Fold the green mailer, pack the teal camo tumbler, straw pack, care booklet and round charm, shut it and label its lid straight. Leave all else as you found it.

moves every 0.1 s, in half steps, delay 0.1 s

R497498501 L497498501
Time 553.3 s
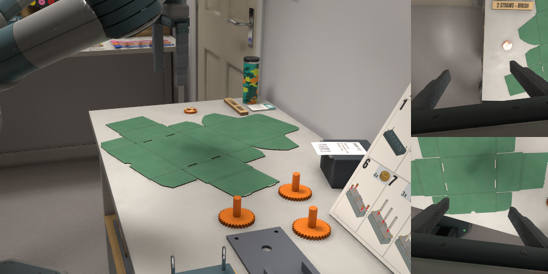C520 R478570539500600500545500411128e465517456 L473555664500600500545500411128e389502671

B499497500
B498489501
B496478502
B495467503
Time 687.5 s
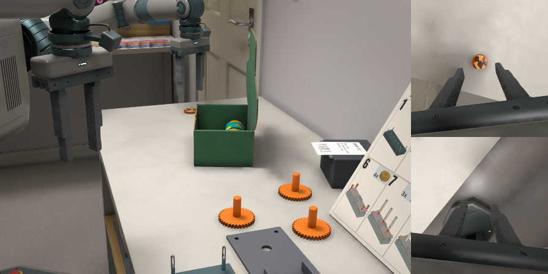C520 R445582449500600500436500423050e386510387 L488608635500600501427501431068e423550689

L497596501
L497562501
L498532499
hold
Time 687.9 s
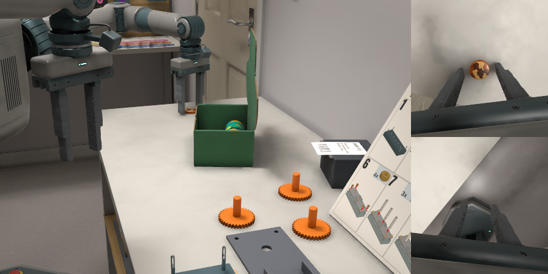C520 R445582449500600500436500423050e386510387 L488622635500600501427500431068e423554689

L498500499500500500470
hold
hold
hold
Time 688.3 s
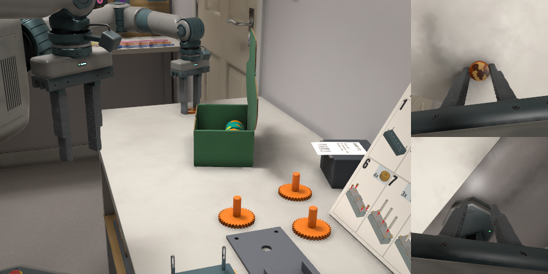C520 R445582449500600500436500423050e386510387 L488623635500600501427500431043e423554689

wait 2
L498490499
L498458499
L498426499
L497430498
L497454498
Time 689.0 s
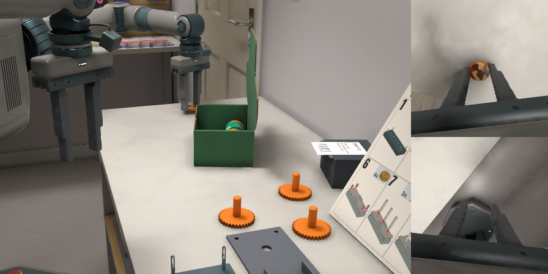C520 R445582449500600500436500423050e386510387 L488618635500600500427500431043e423553689

L497482498500500500500
hold
hold
hold
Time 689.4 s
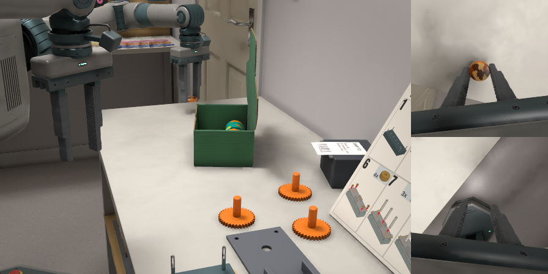C520 R445582449500600500436500423050e386510387 L488613635500600500427500431043e423552689

L498452499
L499410497500498500500
L502378488500496500500
L501382473500492500500
L506406448500486500500
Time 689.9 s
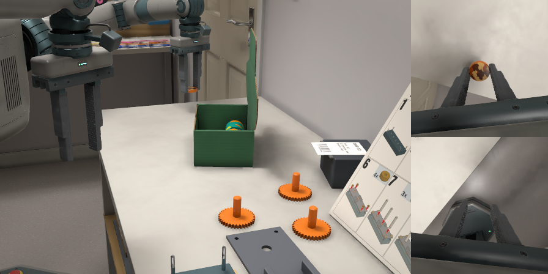C520 R445582449500600500436500423050e386510387 L488602635500600500428500431043e424550689

L511434421502478501500e556432463
L517462393500470500500e571426448
L521482374500466500500e580424437
L523492363500464500500e585428427
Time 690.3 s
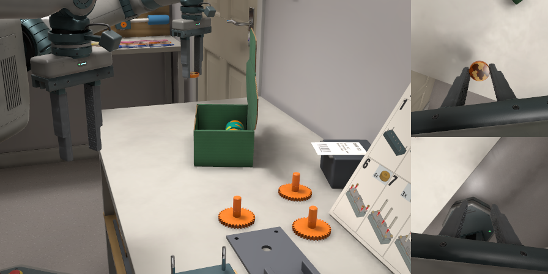C520 R445582449500600500436500423050e387510387 L491589622500600501438501422043e435537681

L521498358499462502500e585428419
L521498358498462499500
L522498356498462499500
L524498357498462499500
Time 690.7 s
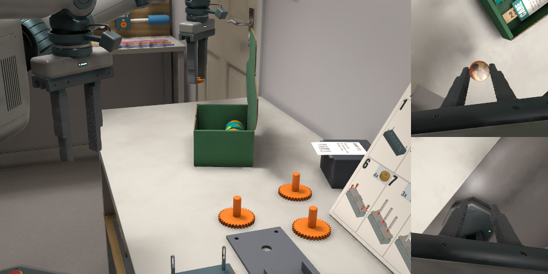C520 R445582448500600500436500423050e387510387 L495589599500600501455501410043e449526667

L524498357498462499500e578448390
L526498358498462499500e572450385
L522500361498462499500
L522508368498464499500
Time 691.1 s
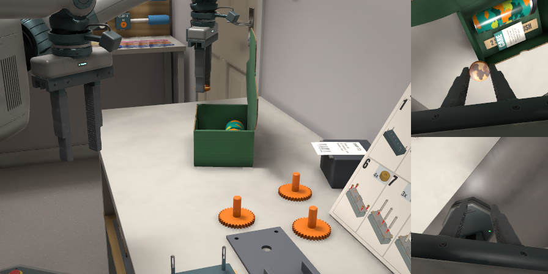C520 R445582448500600500436500423050e386510387 L499589579499600501473501404043e459519653

L520520380498468499500
L515546405498476499500
L511572433498482499500e541518436
L506602462498488499500e533536461
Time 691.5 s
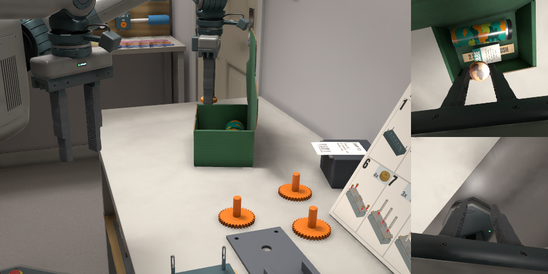C520 R445582448500600500436500423050e386510387 L502592559499600501491501400043e469515636

L503618483e530546476
L500614496
L497594501
L497560501
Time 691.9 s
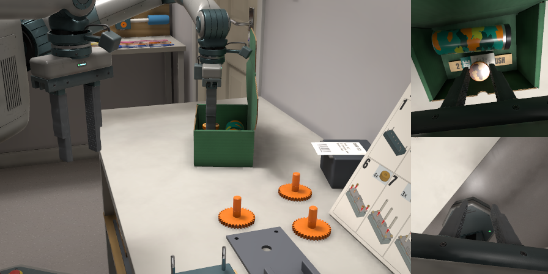C520 R445582448500600500436500423050e386510387 L503610554499600501497501400043e474522630

hold
hold
hold
hold
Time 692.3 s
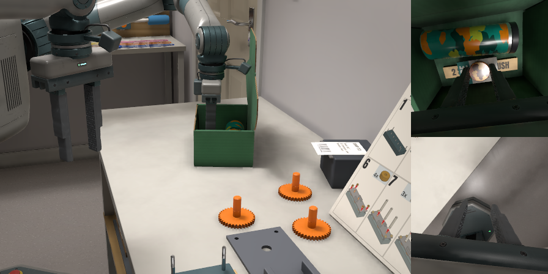C520 R445582448500600500436500423050e386510387 L503618554500600500497500400043e475526630

hold
hold
L499498502
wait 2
R536496530505512503480 L499498502500498500510
R572496559513524505500 L497490501
R606496585518534508500e603490561 L499452502
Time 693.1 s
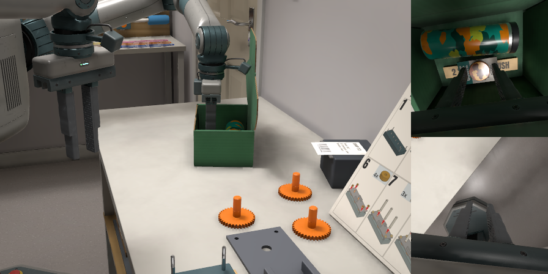C520 R447581450499600501434501425030e387510387 L503617554500600500497500400053e475526630

R616496591518538508500e607492568 L499406502
R618494592519538506500e604496573 L499368502
R615492593519540506500e601504574 L495354504500502500477
R617492594522540506500e598512574 L498370515498512499500
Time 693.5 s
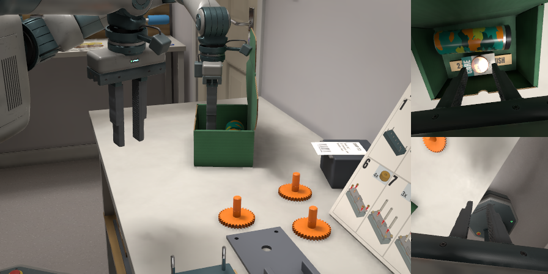C520 R466581465495599512420504440030e404508398 L504603554500600500498500400051e473520631

R619494593521540507500e594518577 L500392532499522497500
R622494593521538507500e591522579 L503422552498534496500
R622494593519538506500 L506440566498544496500
R621494590519540506500 L506450575496548495500
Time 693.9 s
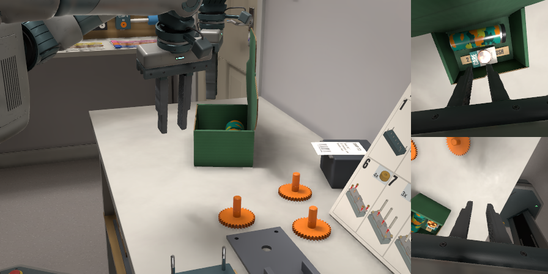C520 R485580480494597525409505460030e419510410 L504586559501600499485499401030e468514636

R623494586520540505500 L507454577496550495500
R628494570522542506500 L505456576496552495500
R634494556522542506500 L506456575496552495500e467514557
R636494540521542507500 L505456572496550495500
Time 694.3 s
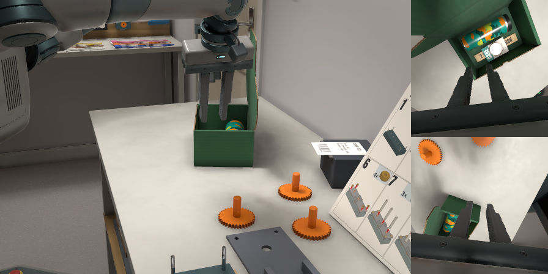C520 R509579494497593538401503485030e436517428 L505578573503600495454497411030e460517650

R635494531519540506500 L506456570498548496500
R600496518516530504500 L504458569498548496500
R558498508 L505456572498550496500
L506456570496550495500
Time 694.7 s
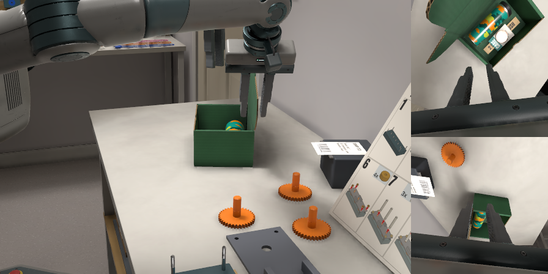C520 R526579499500589546400499502030e444524440 L507572584503600492434497425030e456519656

L508456567496550495500
L516462557496550495500
L527470545496552495500e496506507
L541478528496552495500
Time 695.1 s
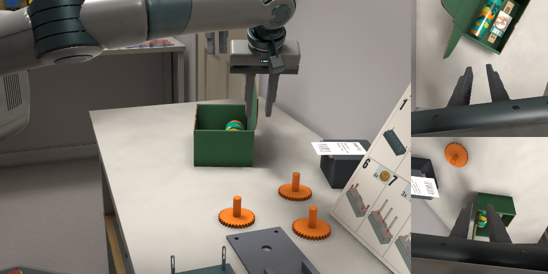C520 R527579499502588547400500503030e445525441 L509566594503599488416497447030e452522663

L553484512497552494500
L564490497497550494500
L571494488497550494500
L576498484496550495500
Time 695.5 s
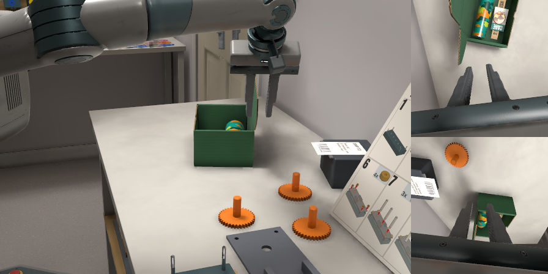C520 R528579499502588547400500503030e445525441 L518563597502599485404498473030e454522661

L574498483496550495500e549496438
L556498486496538495500
L530498492499524495500
L509496496
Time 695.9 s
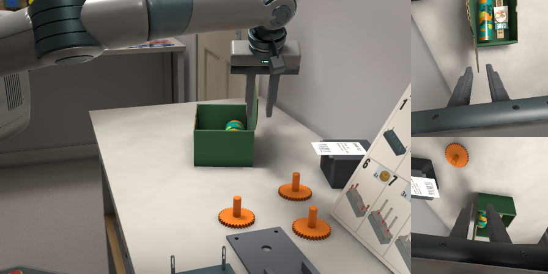C520 R528579499502588547400500503030e445525441 L529564594499598483400499499030e461522652

hold
hold
hold
hold
hold
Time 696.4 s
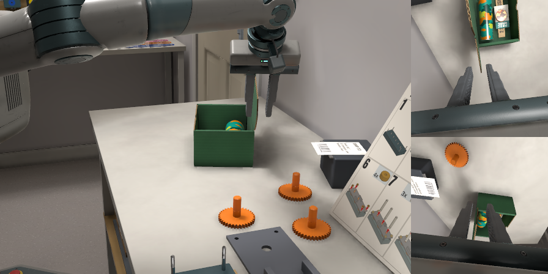C520 R528579499502588547400500503030e445525441 L530563594500598483400501502030e462522652

L497496498
L496496495
hold
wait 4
Re507516504
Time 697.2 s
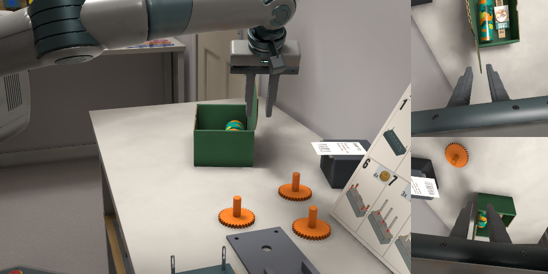C520 R528579499502588547400500503030e445525441 L530563594500598483400501501030e462522651

Re509528500
Re512540500
Re512544500
Re514544503
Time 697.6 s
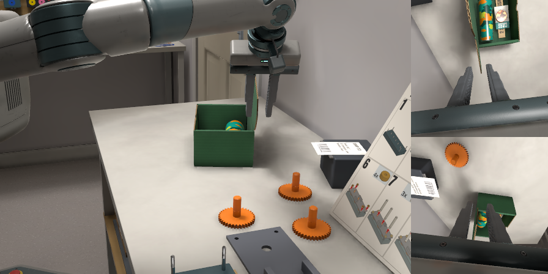C520 R528579499502588547400500503030e446530440 L530563594500598483400501501030e462522651

Re512548502
Re513546505
hold
hold
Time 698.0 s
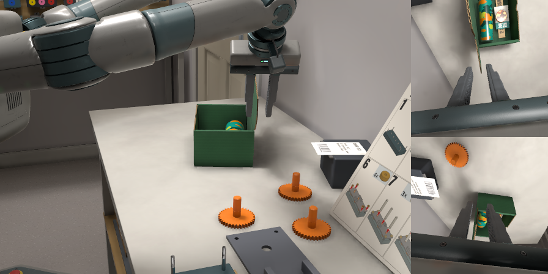C520 R528579499502588547400500503030e447535439 L530563594500598483400501501030e462522651

hold
hold
hold
R499508530500498500494 L497530494500498500494
R503518559500496500500 L497560489
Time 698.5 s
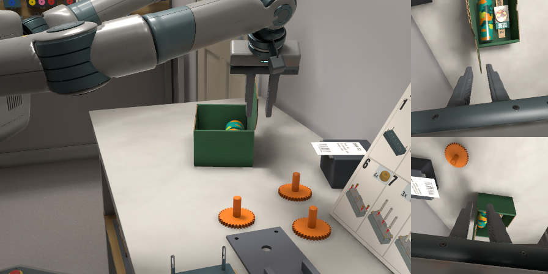C520 R528579499502588547400500503030e447537440 L530563594500598483400501501029e462522652

R503532575 L498582487
R502536570501496498500 L499580490501500503500
R499528543 L496554491
R497514521501498498500 L496526491500500500500
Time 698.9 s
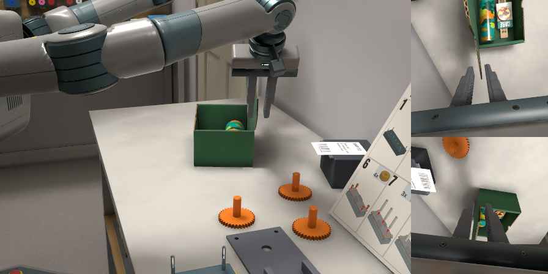C520 R528583509501588547400500501024e450539446 L530574593500598483400500501024e462527653

hold
R497498501500500500476 L497498498500500500476
L497498501500500500500e501494494
R497498498
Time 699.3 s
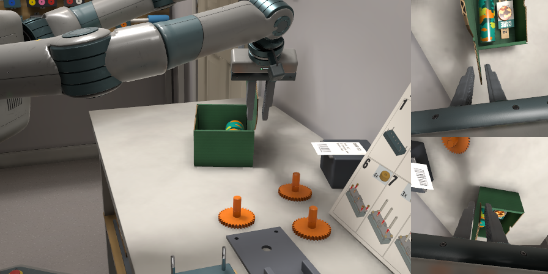C520 R528585511501588547400500501007e450540447 L530578592500598483400500501024e463528654

hold
R494498499500502500500 L496498500500498500500
R488498500498516499500 L489498499500484500500
R478498502498530499500 L481498496500470500500
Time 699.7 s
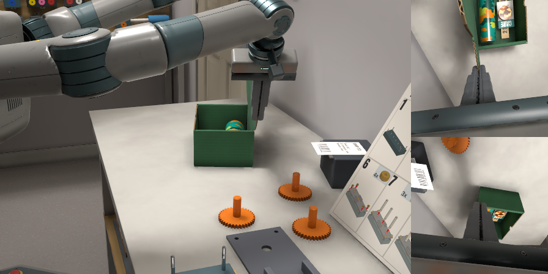C520 R528585511501588547400500501002e450540447 L530578592500598483400500501002e462527653

R470498504498542499500 L477498496500458500500
R466498504500546500500 L473498494500454500500
R466498508500548500500 L474498492499452502500
R467498509500548500500 L475498491499452502500
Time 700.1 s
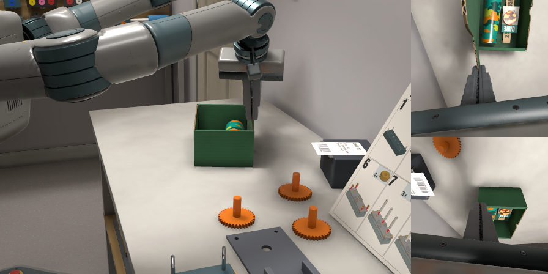C520 R524585512512588545403501524002e445538434 L527578591504598483402501478002e459527657

R468498512500548500500 L474498490501452503500
R469498514500548500500 L475498488501452503500e494490503
R471498515500548500500 L476498486501452503500e495488501
R471498518500548500500 L477498484501452503500e497486498
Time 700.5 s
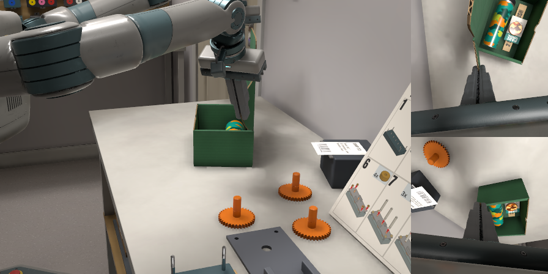C520 R520585513523588541412501547002e442534429 L523578590508598484410500455002e458527659

R473498519500548500500e494468503 L477498484502452501500e498486496
R475498520500548500500e496466511 L478498483502452501500e499486493
R476498521500548500500 L480498482501452503500e503486490
R477498524500548500500 L481498480499452502500e505486487
